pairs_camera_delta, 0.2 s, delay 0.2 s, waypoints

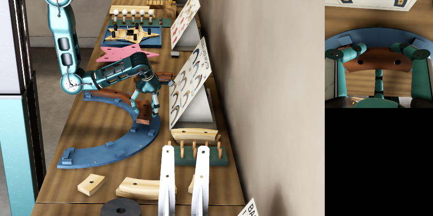R -56 8 1916, -2 89 46, -46 40 -79, 64, tips 0 -39 152, 34 19 152, -37 22 152. Base. Camera 1788, 2 -89 -45

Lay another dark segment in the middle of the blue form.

position x=+4 y=+16 z=-2 rotation rx=-0.4 ry=+2.3 rz=+0.8 grip=-14 thumb thumb_x=+0 thumb_y=+5 thumb_z=-1 index index_x=-7 index_y=+0 index_z=-1 middle middle_x=+13 middle_y=-7 middle_z=-2 | base forward=+0 left=+0 turn_left=+0.0
